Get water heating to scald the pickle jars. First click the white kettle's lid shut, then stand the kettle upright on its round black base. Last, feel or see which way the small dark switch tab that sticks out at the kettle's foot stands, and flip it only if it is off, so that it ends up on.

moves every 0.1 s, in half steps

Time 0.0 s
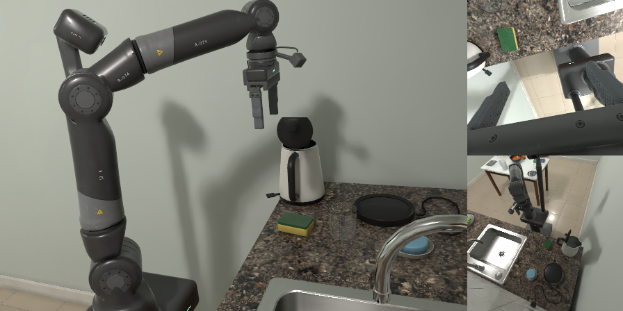C520 R516564483501600500464500407110e422534460

R500500500500500500460
R503502514500490500460
R506506534500474500460
R511510555500456500460
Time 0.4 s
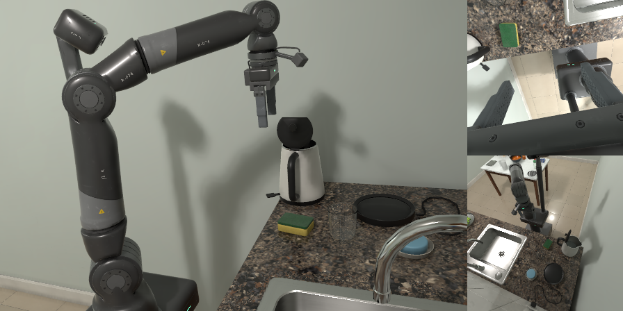C520 R517565487501600500476500403092e424534461

R517512568500444500460
R519516578500436500460
R518516580500436500467
R518516582500436500500
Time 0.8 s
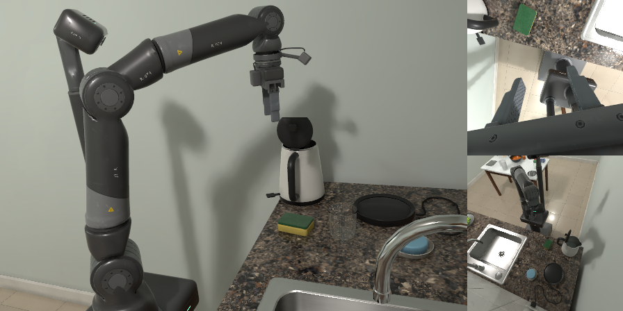C520 R520568502501600500516499401061e431535464

R519516580500436502500
R519516580502434501500
R519516578502434500500
R516514572500436500500
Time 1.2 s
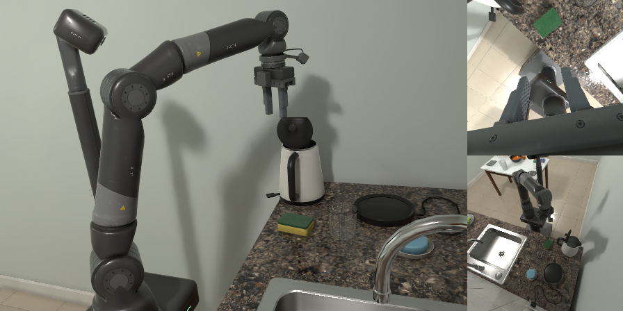C520 R525572521500600500565500424046e441538470

R514516565500436500500
R514518556502438500500
R513520554502444500500
R517530560500460500500
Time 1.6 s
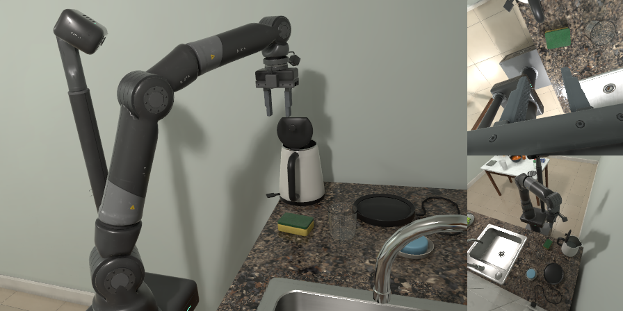C520 R528576533500600500591500458046e449541475

R521542569500482500500
R522552567
R519554559
R513540538
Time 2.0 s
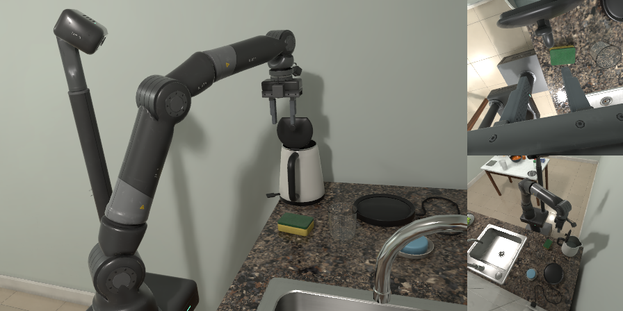C520 R533587546500600500592500462046e457545482

hold
hold
R500500500
hold
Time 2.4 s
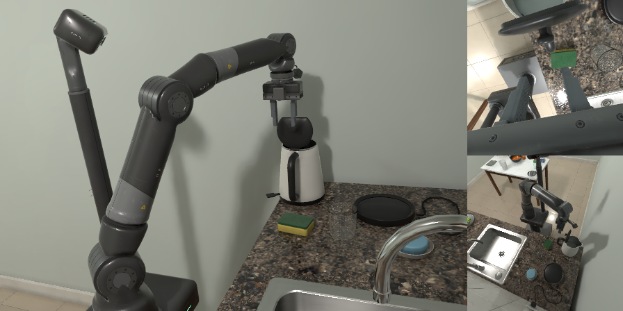C520 R533588547500600500592500461046e458546483

R513512509
R532530523
R541540541
R535532557
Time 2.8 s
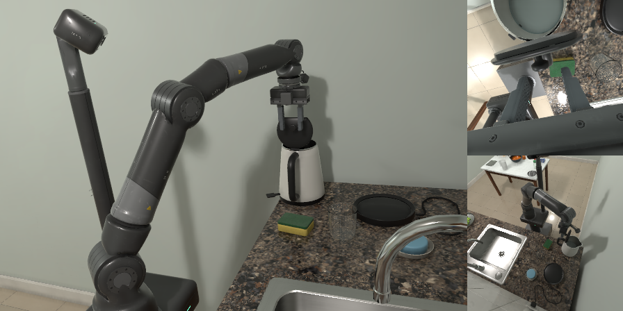C520 R539594553500600500592500461046e464550487

R529522567
R526516564
R523522560
R522532558
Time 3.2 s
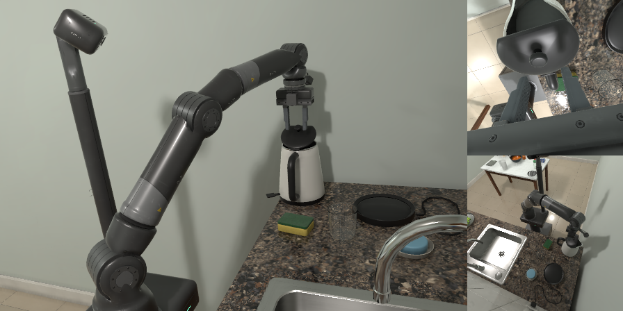C520 R545598567500600500592500461046e473560498

R521544551
R516552541
R513554528
R506550515
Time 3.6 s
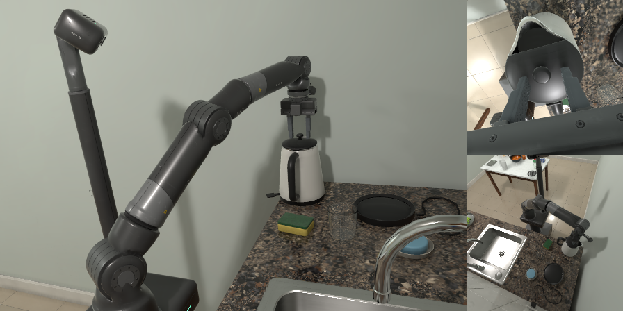C520 R548609575500600500592500461046e478568505

R501532504
hold
hold
R494488483
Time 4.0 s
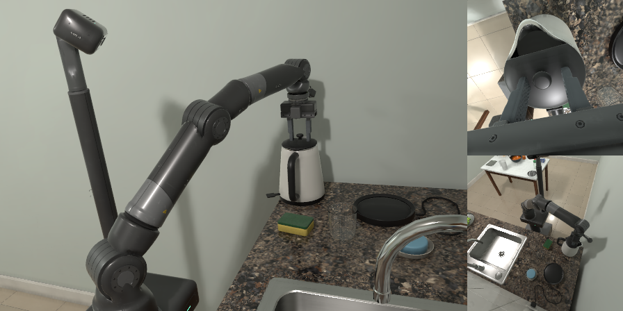C520 R548610575501600500592499462046e478567505

R485464465
R474458436506500499500
R466474420508500498500
R464492412510500498500
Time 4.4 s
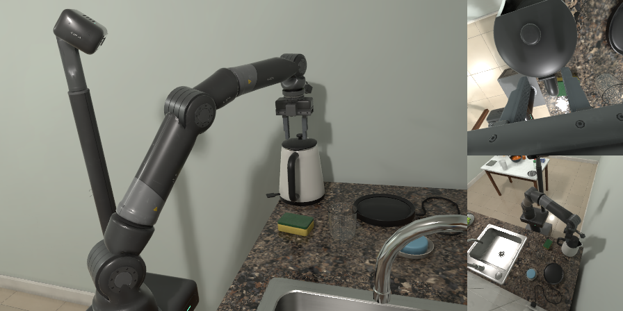C520 R542604561502600503592500462046e470556493

R466510420510500498500
R472520427509500496500
R477524440507500496500
R485516465
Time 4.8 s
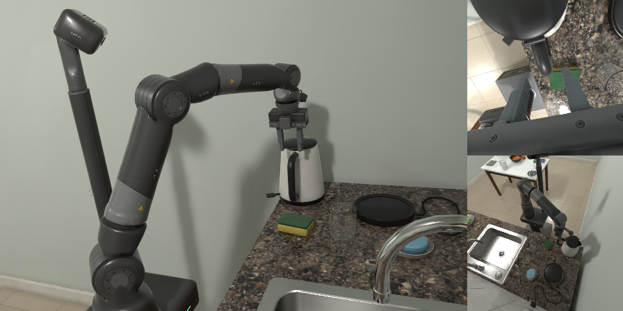C520 R537608548504599509592499462046e457544479

hold
hold
hold
R505528513510500498500
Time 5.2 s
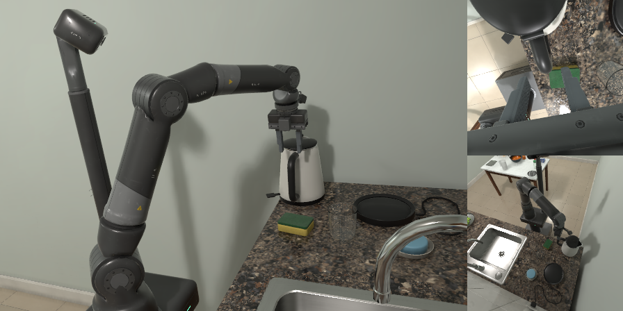C520 R537609546505599510592500462046e456544478

R511556526521500493500
R514572532526500489500
R512568532526500488500
R511564528520500491500e505502503
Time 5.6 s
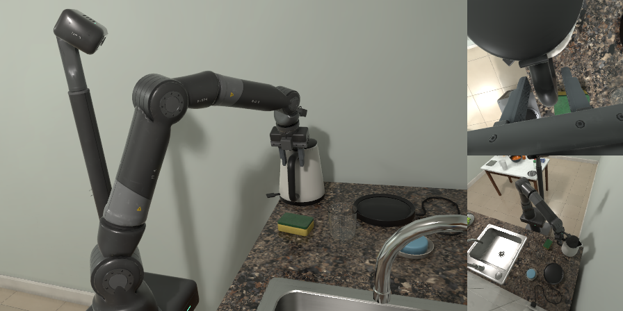C520 R539624553512596527592500462046e457544476

R510554522513500495460
R507544519508500498460
R505532513504500499460
R502518508500500500460
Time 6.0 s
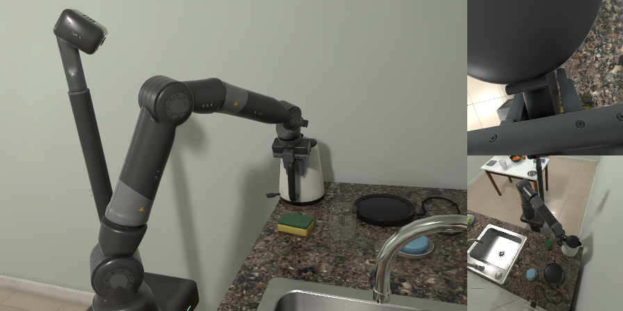C520 R541633556513594532592500462030e459545477

R500506502500500500466
hold
hold
hold
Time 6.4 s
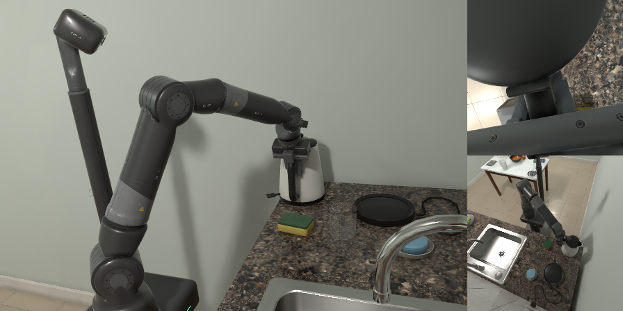C520 R540633556513594531593500462024e460545478

hold
R505474497
R511448493504500499500
R521430487
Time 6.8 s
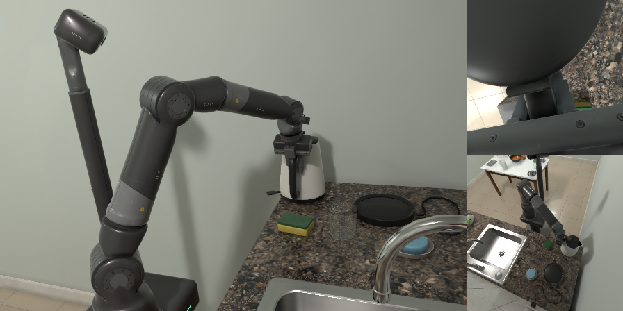C520 R542628555511595530593501462024e460545478

R532422480511500493500
R551442463
R565464455
R576486448
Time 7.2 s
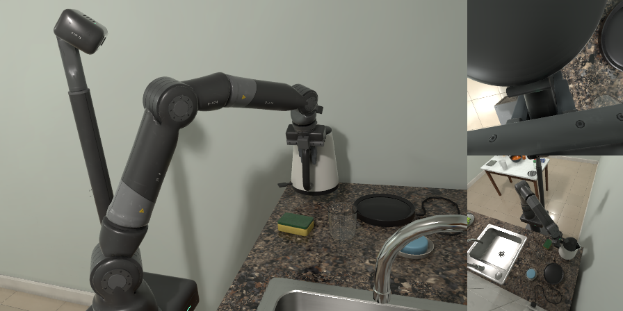C520 R553620547512594531593500463024e462546475

R583488445
R585490442
R587490442
R585490442
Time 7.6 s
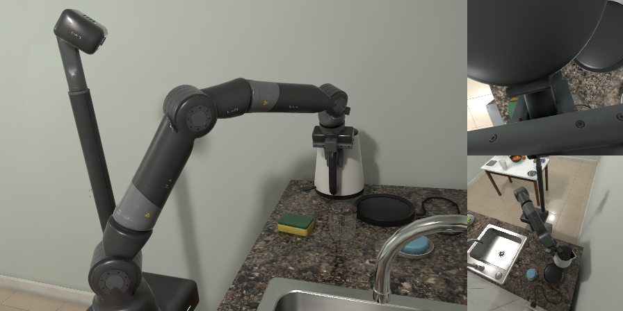C520 R571619534512594531593500462024e473551473

R585492442
R583492443507502496500
R580492448
R571496452
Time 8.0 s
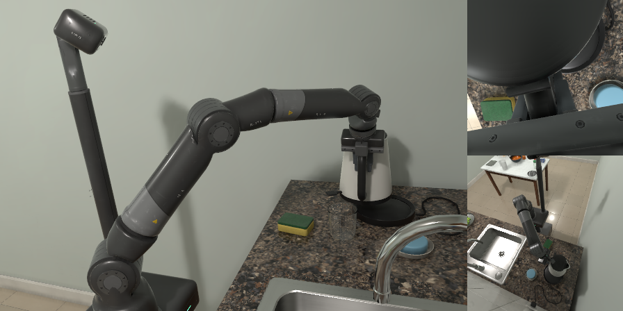C520 R586620523512594531592501462024e485560470

R560502459
R553508464
R546510468
R527504483
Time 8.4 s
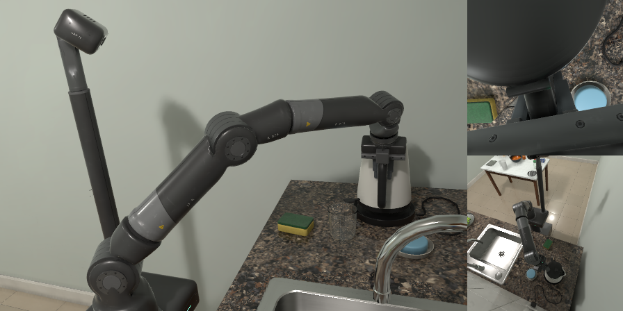C520 R597623515513594531592500462024e494568468

hold
R500490502
R500488500507500496500
R500490500509500496500
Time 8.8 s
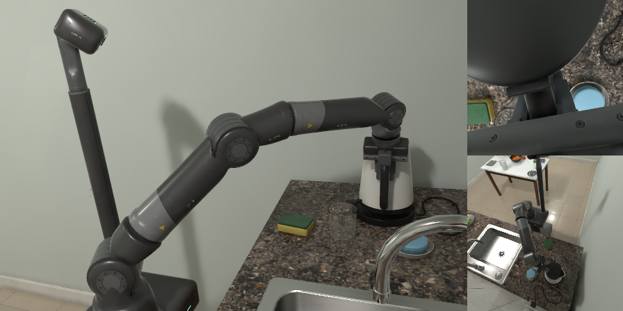C520 R598624514513594531592500462024e494569468

hold
hold
R491506498
R485518499507500496500
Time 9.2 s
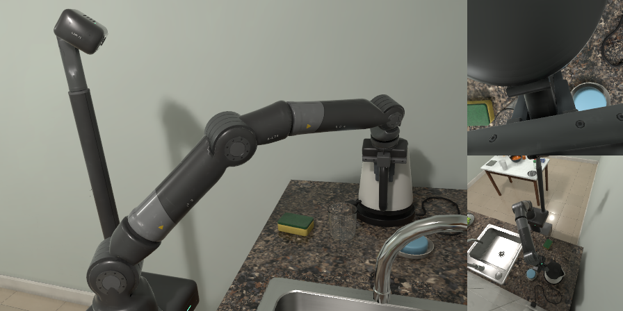C520 R597626514514594532592499462024e493568467

R487522499506500499500
R497512503
R501504504504500499500
hold
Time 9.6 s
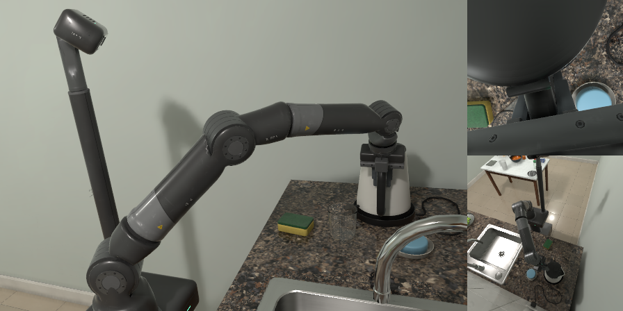C520 R596629515513594532592500461024e493567467

hold
R500510502502498500516
hold
R500510502502500500500
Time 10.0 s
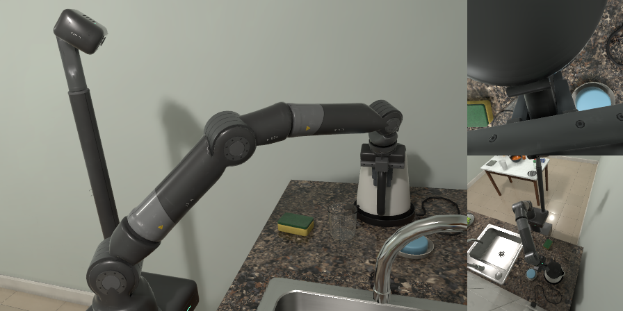C520 R597629515513594531592500462025e493568467

hold
hold
hold
R499498494
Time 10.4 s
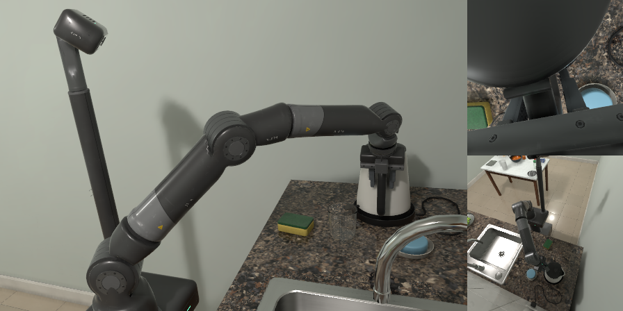C520 R597630515513594532592500462040e493568467

R488490468
R477478438
R467470417
R462472419498504500460
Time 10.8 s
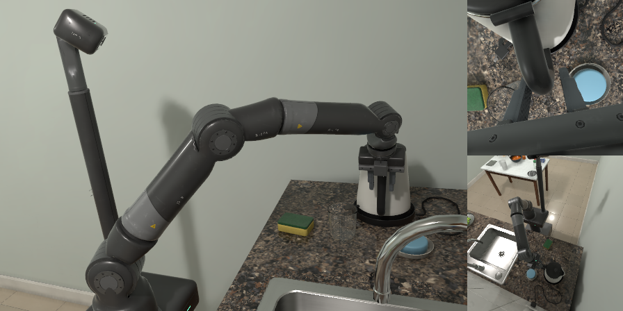C520 R591626502514594532592500461040e487562461

R454486456498522500500
R445504503500542502500
R442518541500556502510
R444524557498564500469
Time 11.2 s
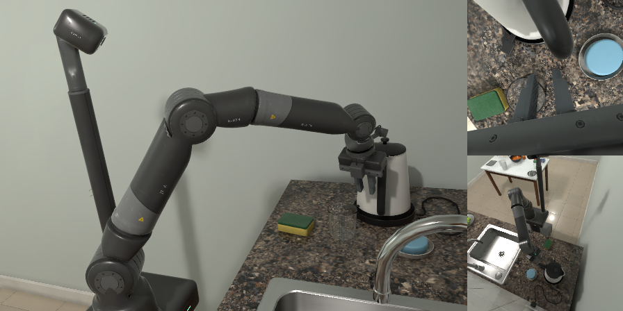C520 R580627504523594526575500434017e474551462

R451530568498566500500
R461538569498564500500
R478550571498560500500
R493558574500558500500e504518577
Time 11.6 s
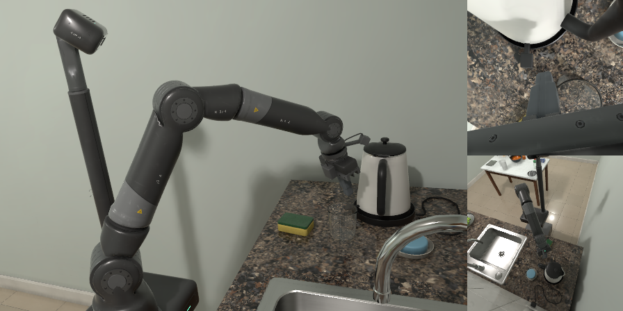C520 R573636518532594513538500408000e466548474

R502558567500552500500
R506550558500544500500
R506530532500526498500
R501510512500510498500
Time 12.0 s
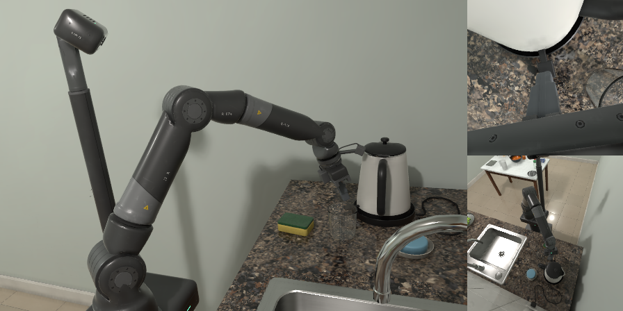C520 R574645528534594504513500401000e469553487

R500498500500502500500
hold
hold
R508518500
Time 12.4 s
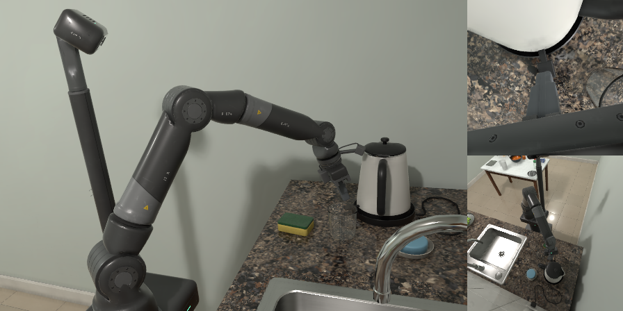C520 R575645528534594504513500401000e469553488

R518538498500498500500
R516544498
R508534500
R502522501
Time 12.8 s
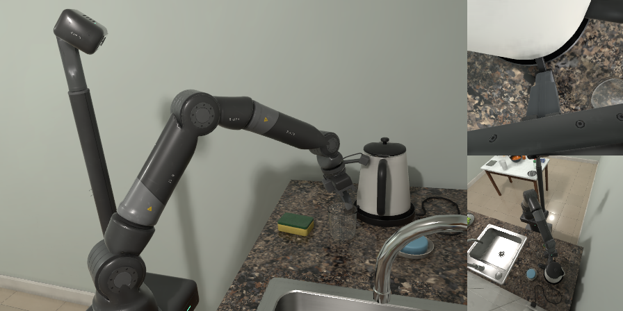C520 R577653528534594504514500401000e474556489

R500508500
hold
hold
R485470497500500500540
R468438495500500500540
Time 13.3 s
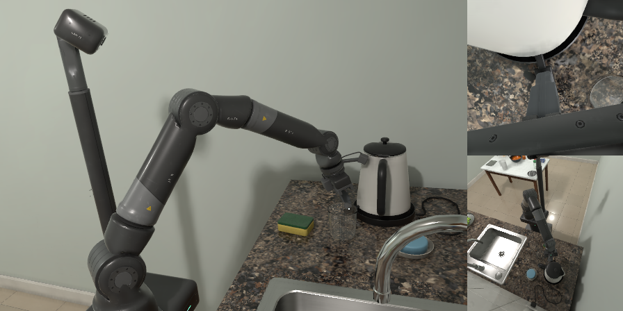C520 R575649528534594505514500401000e472555489

R455408494500500500540
R451402493500500500540
R447394492500500500540
R447398492500500502540
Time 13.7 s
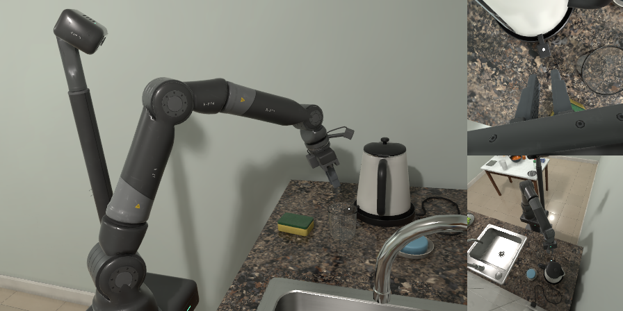C520 R565628526534594505514500401023e459546483

R453410493499500502540
R464428494498500500540
R479460497500500500540
R493486498500500500535
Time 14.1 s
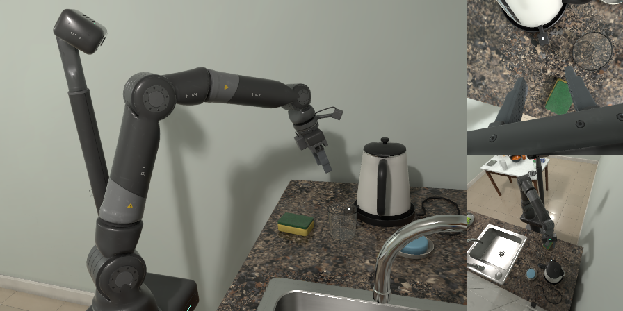C520 R558616526534594505514500401054e450542478

hold
R500500500
hold
hold
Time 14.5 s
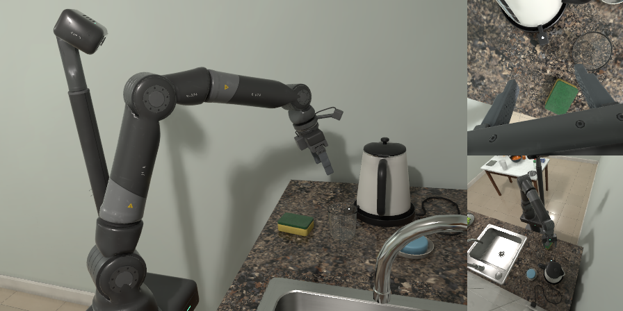C520 R558616525534594504514500401080e450542478

hold
hold
hold
hold
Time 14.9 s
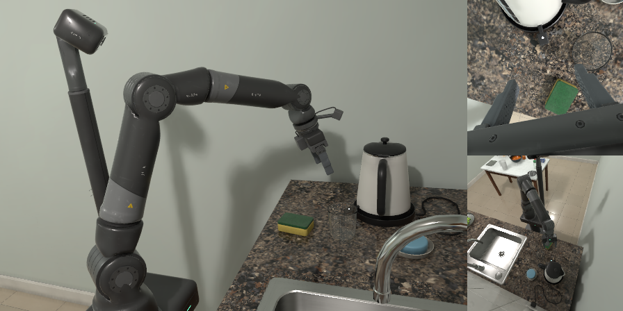C520 R558616525534594504514500401080e450542478

hold
hold
hold
hold
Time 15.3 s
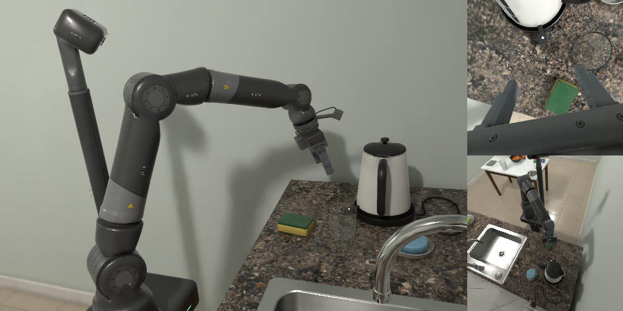C520 R558616525534594504514500401080e450542478

done
